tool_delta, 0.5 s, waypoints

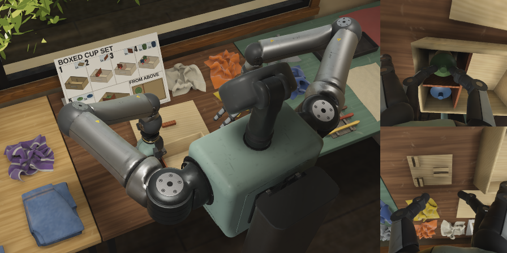R 270 1378 1155, -1 100 0, -89 -1 -45, 57, tips 0 -38 145, 23 103 129, 0 37 147, -23 102 129. L -63 1462 995, 0 100 1, 90 0 44, 22, tips 0 20 145, 23 -99 132, 0 -19 147, -23 -99 133. Base. Camera 1554, 4 78 62, 100 -5 0

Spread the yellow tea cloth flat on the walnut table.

R500500500500500500499t500500500i500500500m500500500r500500500 L500500478500500500501t500501500i500496497m500500500r500497497
